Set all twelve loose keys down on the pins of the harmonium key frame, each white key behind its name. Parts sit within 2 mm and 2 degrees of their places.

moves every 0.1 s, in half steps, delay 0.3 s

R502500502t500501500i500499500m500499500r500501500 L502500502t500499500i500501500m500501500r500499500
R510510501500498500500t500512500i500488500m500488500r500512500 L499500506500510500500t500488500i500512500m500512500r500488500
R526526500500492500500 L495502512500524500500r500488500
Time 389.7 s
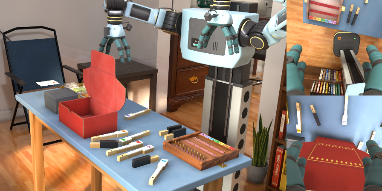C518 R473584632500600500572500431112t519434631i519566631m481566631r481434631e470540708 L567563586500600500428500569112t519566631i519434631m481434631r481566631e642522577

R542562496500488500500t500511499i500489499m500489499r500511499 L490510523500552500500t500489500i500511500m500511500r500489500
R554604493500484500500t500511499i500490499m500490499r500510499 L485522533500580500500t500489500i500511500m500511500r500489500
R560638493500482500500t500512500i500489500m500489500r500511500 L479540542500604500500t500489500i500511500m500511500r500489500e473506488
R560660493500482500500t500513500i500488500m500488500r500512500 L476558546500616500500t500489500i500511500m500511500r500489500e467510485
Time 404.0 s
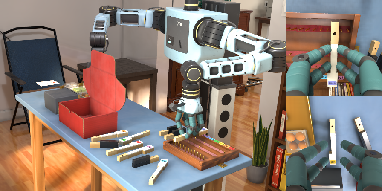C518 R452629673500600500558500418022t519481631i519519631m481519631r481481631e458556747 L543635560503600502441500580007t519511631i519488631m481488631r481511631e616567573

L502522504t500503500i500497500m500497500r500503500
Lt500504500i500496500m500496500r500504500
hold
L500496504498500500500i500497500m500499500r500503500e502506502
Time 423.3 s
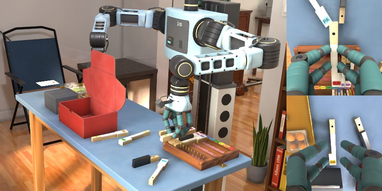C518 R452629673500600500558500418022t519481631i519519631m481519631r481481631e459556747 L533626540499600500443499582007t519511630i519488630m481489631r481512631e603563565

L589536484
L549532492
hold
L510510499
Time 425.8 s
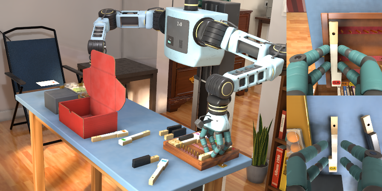C518 R450638672500600500561500420022t519481631i519519631m481519631r481481631e458560745 L561639534501600501443500582012t518514631i519485631m481486631r481514631e622571579

R500498502 L477454490500492500500t500503500i500498500m500496500r500502500e483498483
L439448471500478500500t500503500i500498500m500496500r500503500e452486454
L395456451500464500500t500503500i500498500e411472423
L366470433498454500500
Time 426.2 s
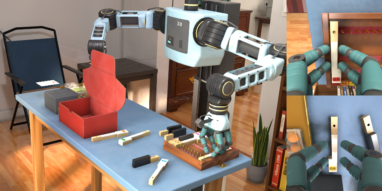C518 R450638672500600500561500420022t519481631i519519631m481519631r481481631e458560745 L561638534500600500443500582015t518515631i519484630m481485631r481516631e622571579

L347482423498448500500
L341492419496444500500
L345504423496446500500e316438437
L354516430496450502500e316464461
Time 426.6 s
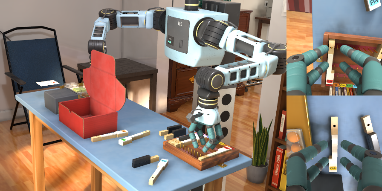C518 R450638672500600500561500420022t519481631i519519631m481519631r481481631e458560745 L549632528500600501431499573020t518518631i519482631m481481631r481518631e612567570

L381530446498460502500
L419538465498474502500
L456536482498484502500
L481522494
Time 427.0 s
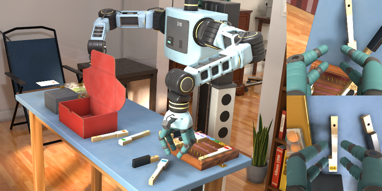C518 R450638672500600500561500420022t519481631i519519631m481519631r481481631e458560746 L525632515501600501414501550021t518519631i519482631m481481631r481519631e585557559

hold
L498502502498500502500
hold
hold
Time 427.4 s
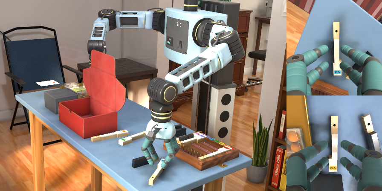C518 R450638672500600500561500420022t519481631i519519631m481519631r481481631e458561746 L515637511501600501408500539021t518519631i519482631m481481631r481519631e570558558

hold
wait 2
R500500504 L504496504
hold
hold
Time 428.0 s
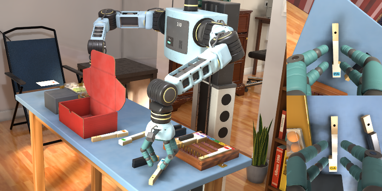C518 R450638672500600500561500420022t519481631i519519631m481519631r481481631e458561746 L514638511500600500408500540021t518519631i519482631m481481631r481519631e570558558

hold
hold
R502512502 L499512508498496500500
R504526502 L497526512498494500500
R504538502 L497538512
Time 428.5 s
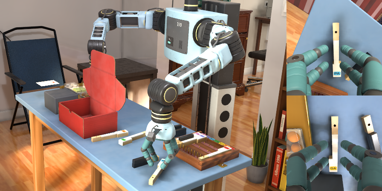C518 R450638673500600500561500420022t519481631i519519631m481519631r481481631e458561746 L515637511500600500408500540021t518519631i519482631m481481631r481519631e570558558

R502540502500500502500t500505500i500495500m500495500r500505500 L499542510500496500500t500496500i500504500m500505500r500496500
R502532502 L501534506
R502522502t500505500i500495500m500495500r500505500 L500522504r500496500
Rt500505500i500495500m500495500r500505500 Lt500496500i500504500m500505500r500496500
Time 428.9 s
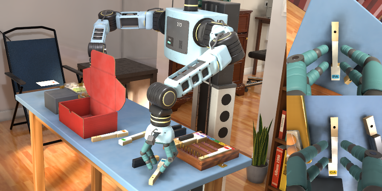C518 R450642673500600500561500420022t519482631i519519631m481519631r481481631e458562745 L514642512500600500407500537021t518519631i519482631m481481631r481519631e570559558

Rt500505500i500495500m500495500r500505500 Lt500496500m500505500r500496500
Rt500499500i500501500m500501500r500505500 Lt500496500i500504500m500505500r500496500
Rt500504498i500493497m500493497r500506497 Lt501500500i500500501m500501500r500499500
Rt500509496i500486494m500486494r500513494 Lt500496498i500507497m500508496r500492497
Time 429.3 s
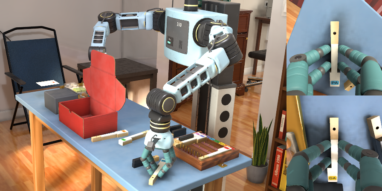C518 R450645672500600500561500420011t519487631i519514631m481514631r481487631e458564744 L514645512500600500407500537011t518514631i519486631m481487631r481514631e568560558

Rt500513494i500480491m500480491r500518491 Lt500491496i500515493m500515492r500485493
Lt500488494i500519490m500520490r500481490
Lt500489495i500517492m500518491r500481491
R500486502 L502484504
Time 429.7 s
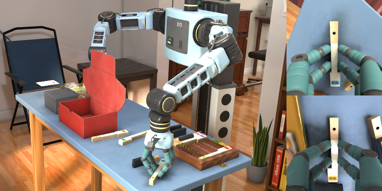C518 R450645672500600500561500420009t519488631i519513631m481513631r481488631e458564744 L514645512500600500407500537009t519512631i519487631m481488631r481513631e568560558

R502462502e500480504 L502458504i500517492
R516438505e499466510 L516430521500506500500e548476498
R547424508 L539408553500520500500e595476502
R565432511 L570410588500534500500
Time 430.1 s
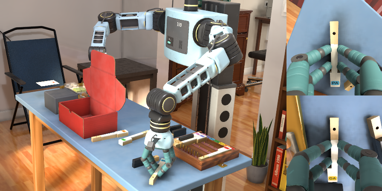C518 R450644672500600500561500420008t519489630i519512631m481512631r481489631e458564744 L514645512500600500407500537007t519511630i519488630m481489630r481512630e568560558

R569454512 L592424619500546500500
R553476510 L608448639500552500500
R531492507 L613470649500556500500
L611488649502558500500e645556574
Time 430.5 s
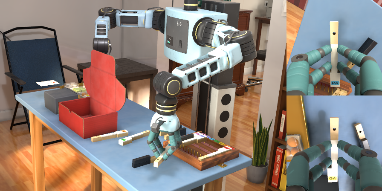C518 R457634673499600500561500420008t519489630i519512631m481512631r481489631e458559747 L520632520500600500411500546007t519511630i519488630m481489630r481512630e581557558

R504500504 L606504642502554498500
L588520617502546498500
R502500502 L561532581502530498500
L534530547502518498500
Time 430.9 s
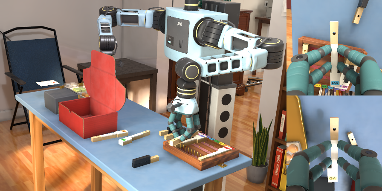C518 R462632674500600500560500420008t519489630i519512631m481512631r481489631e459557748 L537628541499600499429500570007t519511630i519488630m481489630r481512630e607563566

L516522523
hold
hold
L502500504502500500500
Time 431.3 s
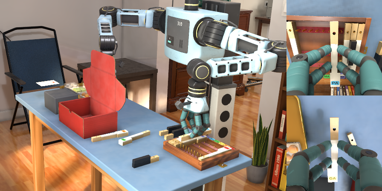C518 R462632674500600500561500420008t519489630i519512631m481512631r481489631e459557748 L547632554500600499441501581007t519511630i519488630m481489630r481512630e619567576

hold
hold
hold
L500500500502504498500
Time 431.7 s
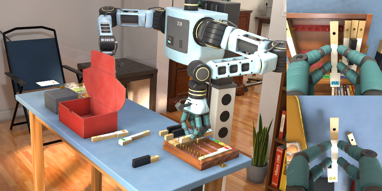C518 R462633674500600500561500420008t519489630i519512631m481512631r481489631e459557748 L547633554500600500442500581007t519511630i519488630m481489630r481512630e620567576

L500504498503506494500
L500510498505506494500
L500516500
L502522500502502498500
L502524502t500493497i500513494m500514494r500486494
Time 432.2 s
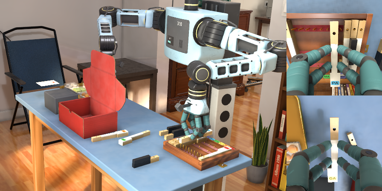C518 R462633674500600500561500420008t519489630i519512631m481512631r481489631e459557748 L547633554501600501443500582007t519511630i519488630m481489630r481512630e619567575

L502522504496498504500t500497499i500505498m500505498r500495498
L502518504495496506500t500501500i500499500m500499500r500501500e513510511
L502512504495494506500t500503500i500497500m500497500r500503500e511512511
Le504508506
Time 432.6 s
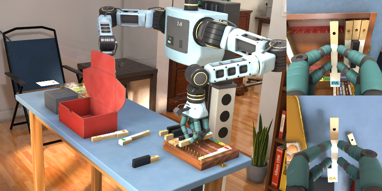C518 R462633674500600500561500420008t519489630i519512631m481512631r481489631e459557748 L547636554504600503444500583007t519512630i519488630m481489631r481512630e617566574

hold
L500494502m500498500r500501500
L498474504500496500500t500501500i500499500m500498500r500501500
L495454506500486500500t500504501i500496501m500496500r500503500
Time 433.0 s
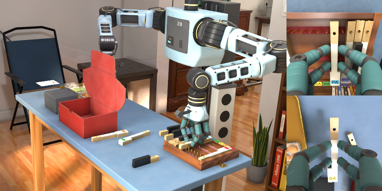C518 R462633674500600500561500420008t519489630i519512631m481512631r481489631e459557748 L547639554501600501443500582012t519514630i519486630m481486631r481514631e619568575

L479446516500456502500r500503500
L462450525500422500500m500497500r500503500e478500482
L447460535500392500500e465496471
L437472539500376500500e451490462
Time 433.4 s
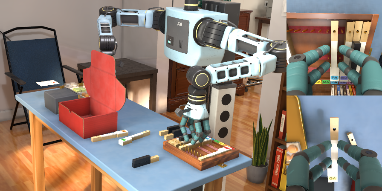C518 R462633674500600500561500420008t519489630i519512631m481512631r481489631e459557748 L547636554500600500441500580016t519516630i519484630m481484631r481516631e619567575

L435480542500368500500e446486460
L433486542498366500500
L435490542500364500500
L435492542500364500500
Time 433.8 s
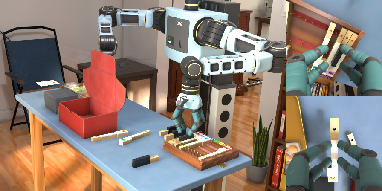C518 R462633674500600500561500420008t519489630i519512631m481512631r481489631e459557748 L540630558500600500410500544021t519519631i519482631m481481631r481519631e615567572

L435496542500364502500
L433498544500364502500
L433500544500364502500
L433502544500364500500
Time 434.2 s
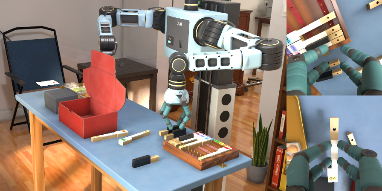C518 R462633674500600500561500420008t519489630i519512631m481512631r481489631e459557748 L530628564500600500403500474021t519519631i519482631m481481631r481519631e605563566

L433504542500364500500
L433506542500364502500e414470483
Rt500511496i500481491m500481491r500518491 L435510542500364502500e415472487
L435514542500366502500e413474491
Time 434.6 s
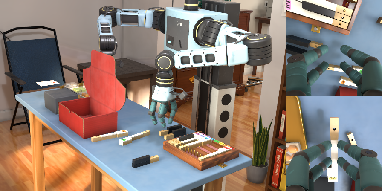C518 R462633674500600500561500420008t519489630i519512631m481512631r481489631e459557748 L519628571500600499445500416021t519519631i519482631m481481631r481519631e594559561

L439524539500372502500e415480495
L445530535500384502500e416488501
L458538528500412502500
L475540518500444502500
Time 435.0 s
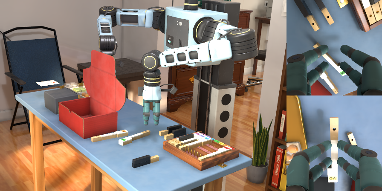C518 R462633674500600500561500420008t519489631i519512631m481512631r481489631e459557748 L509630577500600500514500401021t519519631i519482631m481481631r481519631e580554558

L489528511500470502500
L497516506
hold
hold
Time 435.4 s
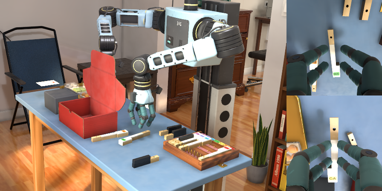C518 R462633674500600500561500420008t519489631i519512631m481512631r481489631e459557748 L501635581500600500562499422021t519519631i519482631m481481631r481519631e569553558

hold
hold
hold
L502512500
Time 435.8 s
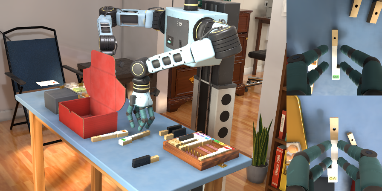C518 R462633674500600500561500420008t519489631i519512631m481512631r481489631e459557748 L500637582500600500567500425021t519519631i519482631m481481631r481519631e567554558

L502526498500502500500
L502540498
L502542500t500495500i500505500m500504500r500496500e490526499
L502534502
L502522502t500495500i500505500m500504500r500496500
Lt500495500i500505500m500504500r500496500
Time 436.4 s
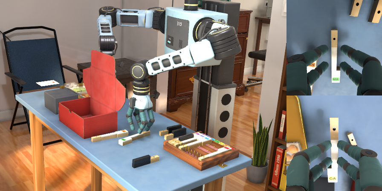C518 R462633674500600500561500420008t519489631i519512631m481512631r481489631e459557748 L500641582500600500566500425021t519519631i519482631m481481631r481519631e567555558

Lt500495500i500505500m500504500r500496500
Lt500501500i500501500m500504500r500496500
Li500500499m500499500r500496500
Lt500495498i500507497m500504498r500496498
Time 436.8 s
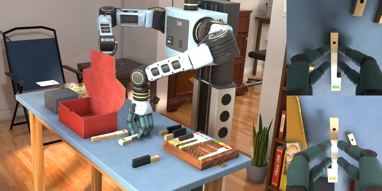C518 R462633674500600500561500420008t519489631i519512631m481512631r481489631e459557748 L501645582500600500566500425010t519513631i519486631m481485631r481515631e566557558

Lt500489496i500515494m500512495r500489495
Lt500485494i500521490m500519491r500482491
Li500521490m500519491
L502488502
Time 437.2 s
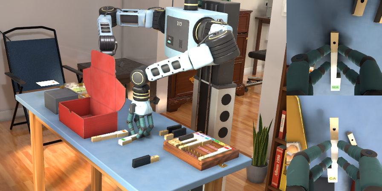C518 R462633674500600500561500420008t519489631i519512631m481512631r481489631e459557748 L500645582500600500566500425009t519512631i519487631m481487631r481512631e566558558

L502466502
L510442495500516500500m500518492
L523420486500544500500
L540418475500574500500
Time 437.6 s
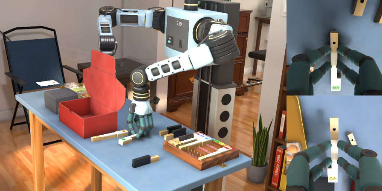C518 R462633674500600500561500420008t519489631i519512631m481512631r481489631e459557748 L500645582500600500566500425007t519511631i519488631m481488630r481511630e566558558

L551430466500600500500
L561448459500614498500
L562462455500622498500
L564472454500624498500
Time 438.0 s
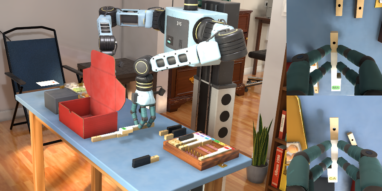C518 R462633674500600500561500420008t519489631i519512631m481512631r481489631e459557748 L504634579499600500546500411007t519511631i519488631m481488630r481511630e573556558

L564478454500626500500
L564484454500626500500
L567488456498626500500
L565490456498626500500
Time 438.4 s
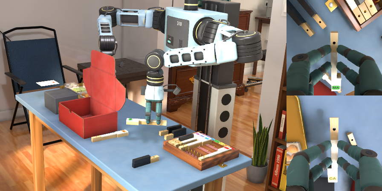C518 R462633674500600500561500420008t519489631i519512631m481512631r481489631e459557748 L513628572500600500484500401007t519511631i519488631m481488630r481511630e586557559

L565492456498626498500e565522529
L564494454498626498500e558524527
L564496454498626498500e557526529
L565500456500626500500e555524532
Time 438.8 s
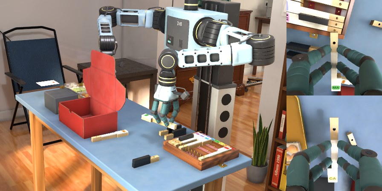C518 R462633674500600500561500420008t519489631i519512631m481512631r481489631e459557748 L523626565499600501426500433007t519511631i519488631m481488630r481511630e598560562

L565502456500626500500e551520532
L565506456500626500500e549516532
L565508456498626500500e541514531
L563514459498620500500e537512529
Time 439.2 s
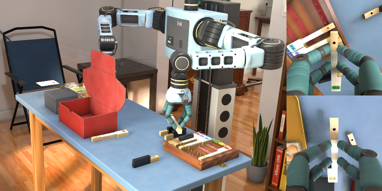C518 R462633674500600500561500420008t519489631i519512631m481512631r481489631e459557748 L533625557500600500400500493007t519511631i519488631m481488630r481511630e608563567

L557522461498612500500e532506525
L547528468500590500500e522504518
L532534479500562500500
L519530488498536500500
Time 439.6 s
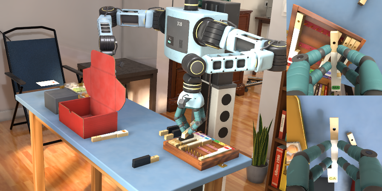C518 R462633674500600500561500420008t519489631i519512631m481512631r481489631e459557748 L543627550500600500417499556007t519511631i519488631m481488630r481511630e615566572

L510520497
hold
hold
L500500502
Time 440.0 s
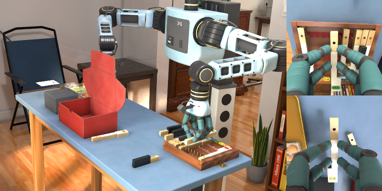C518 R462633674500600500561500420008t519489631i519512631m481512631r481489631e459557748 L548632546500600500441499580007t519511631i519488631m481488630r481511630e618566575

hold
hold
L498500502504502496500
L498504502505504492500
L498510502505504492500
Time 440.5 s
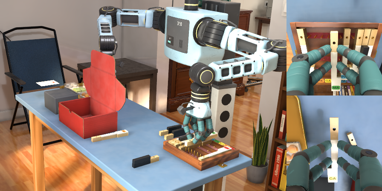C518 R462633674500600500561500420008t519489631i519512631m481512631r481489631e459557748 L548633546500600500442500581007t519511631i519488631m481488630r481511630e618566575

L498516502
L500520502
L502524502t500490496i500516493m500513495r500487495
L502522504498498504500t500497499i500506498m500505499r500496499
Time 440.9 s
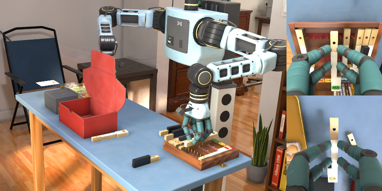C518 R462633674500600500561500420008t519489631i519512631m481512631r481489631e459557748 L547634546503600502443500582007t519511631i519488631m481488630r481511630e616566573

L502518504495496506500t500501500i500499500m500499500r500501500
L502512504495494506500t500503500i500497500m500497500r500503500
L502506504496496504500t500503500i500496500m500496500r500503500
L502500502
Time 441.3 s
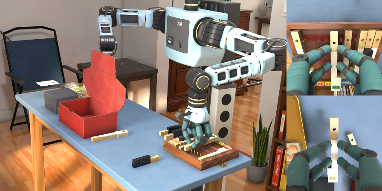C518 R462633674500600500561500420008t519489631i519512631m481512631r481489631e459557748 L547637546504600503443500582007t519511631i519488631m481488631r481512631e615565572

L502496502m500500499
L502488502t500501500
L500478500t500506500i500495500m500496500r500505500
L494470497t500518500i500484500m500483501r500517500
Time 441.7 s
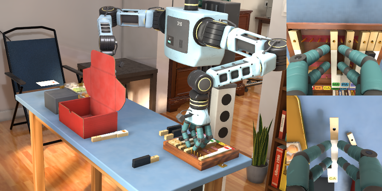C518 R462633674500600500561500420008t519489631i519512631m481512631r481489631e459557748 L548639546501600500441500581014t519515631i519484631m481484631r481515631e617565573

L483464487t500528500i500473500m500471501r500529500
L464464473t500534500i500466500m500464500r500535500
L444468459500502500500i500474499
L426472450r500516499
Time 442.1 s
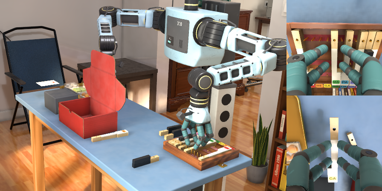C518 R462633674500600500561500420008t519489631i519512631m481512631r481489631e459557748 L547637546500600500441500581028t519522631i519478632m481480631r481520631e617565573

L413478449498504502500
L406482452
L402484456498504502500
L397488465
